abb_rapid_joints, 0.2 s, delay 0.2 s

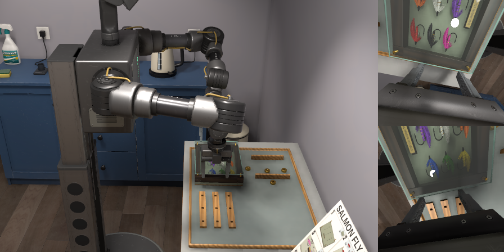R joints 88 18 -112 112 -70 -9 94, 434 -131 888, 0 0 -100, 100 -2 0, 80. L joints 89 19 -113 112 -69 -9 90, 438 139 888, 0 0 -100, -100 2 0, 80. Torso joints 792. Base. Camera 290 -1491 1850, 3 88 -48, 100 -2 1
T_ROB_R: MoveAbsJ [88.5,17.8,-111.5,111.9,-70.0,-9.5,93.9], vmax, fine, tool0;
T_ROB_R: g_MoveTo 80.4;
T_ROB_L: MoveAbsJ [89.2,18.7,-112.5,111.5,-69.2,-8.7,90.1], vmax, fine, tool0;
T_ROB_L: g_MoveTo 80.0;
Set_torso [792.4];
Set_base [0.0,0.0,0.0];

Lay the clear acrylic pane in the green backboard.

T_ROB_R: MoveAbsJ [87.8,17.8,-111.2,111.5,-68.7,-10.1,92.7], vmax, fine, tool0;
T_ROB_R: g_MoveTo 80.3;
T_ROB_L: MoveAbsJ [88.6,18.8,-112.2,111.1,-67.8,-9.1,89.0], vmax, fine, tool0;
